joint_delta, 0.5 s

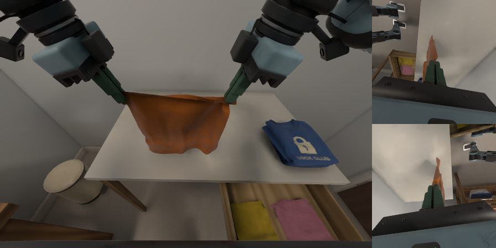R joints 136 36 -71 110 108 -96 -10, 441 -101 1135, 15 24 -96, -99 3 -15, 2. L joints 152 46 -92 111 119 -85 -22, 443 149 1133, 13 -26 -96, 99 2 13, 2. Torso joints 387. Base. Head 0 46. Camera 202 0 1291, 70 0 -72, 0 -100 0

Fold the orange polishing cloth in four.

R505506507533514501529503 L488511537529505481531498 B500500500 E500500
